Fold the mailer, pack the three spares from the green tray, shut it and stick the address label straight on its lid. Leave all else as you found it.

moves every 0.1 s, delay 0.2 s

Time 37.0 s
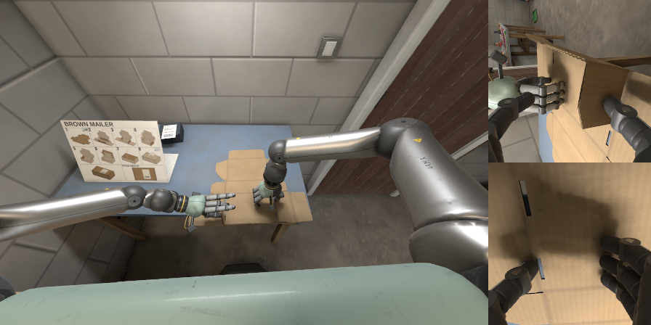C553 R526675329499600502400499496064t500457645i523539646m500540647r477541646e591569318 L484659311587550504450587498074t500547645i523397629m500455647r477398630e368581269 E497552

Rm500507501 L522502493t500498500
Ri500509503 L519503490e507506507
L515503489
Ri500509502 L512503488
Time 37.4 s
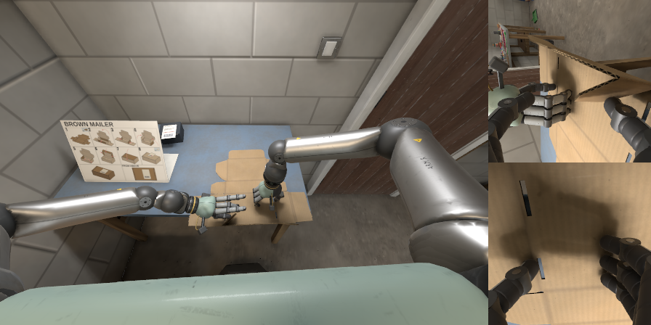C553 R526675329499600502400499496064t500458645i523540646m500540647r477541646e591569318 L492660308587550504450587498074t500546645i523397629m500455647r477398630e371585273 E497552

Rm500507500 L507503490
Ri500509502 L497500502t500499499
Ri500510502m500506500 L488497513
L480495517
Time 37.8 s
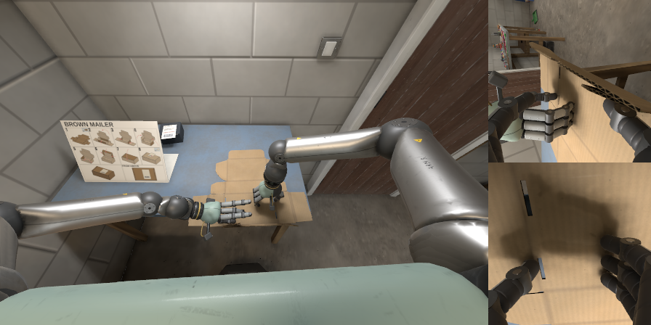C553 R526675329499600502400499496067t500458645i523540647m500543647r477541646e591569318 L494661305587550504450587498073t500545645i523397629m500455647r477398630e372586273 E497552

Rm500501500 L476496514
Rt500500501m500499500 L475498507t500501500
L476500503500500501500t500499498m500502499
Ri500511502m500498500 L482503508499500507500t500495493m500505494
